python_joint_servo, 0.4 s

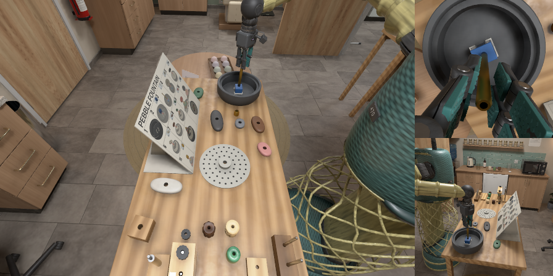R joints 116 68 57 120 94 78 -107, 616 -362 979, 0 0 -100, 40 91 0, 19. Torso joints 679. Base. Camera 504 504 1458, 20 -60 -78, -95 -33 1
arm.servo_j([2.029, 1.184, 0.995, 2.094, 1.646, 1.365, -1.872])
arm.gripper.move(0.019)
torso.move(0.679)
base.move(0.000, 0.000, 0.000)

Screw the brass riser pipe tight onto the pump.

arm.servo_j([2.029, 1.185, 0.995, 2.093, 1.648, 1.364, -1.877])
arm.gripper.move(0.012)
